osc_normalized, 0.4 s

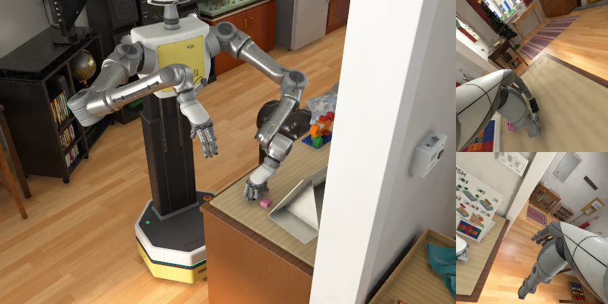R 660 -202 357, 0 0 -100, 100 0 0, 104, tips 9 -10 133, 25 112 135, 7 113 135, -11 113 131. L 657 20 19, 0 0 -100, -11 99 0, 25, tips 15 -22 122, 17 -79 123, 7 -47 80, -11 -43 72. Base. Camera 1773 -792 1187, -70 43 -57, 53 85 -2

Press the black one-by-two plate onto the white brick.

[0.000, 0.000, 0.000, 0.000, 0.000, 0.000, -1.00, 0.000, 0.000, 0.000, 0.000, 0.000, 0.000, 0.000, 0.000, 0.000, 0.000, 0.000, 0.000, 0.000, 0.000, 0.000, 0.000, 0.000, 0.000, 0.75, 0.010, -0.037, 0.000, 0.011, 0.045, 0.000, 0.000, 0.000, 0.000, 0.000, 0.000, 0.000, 0.000, 0.000, 0.000]
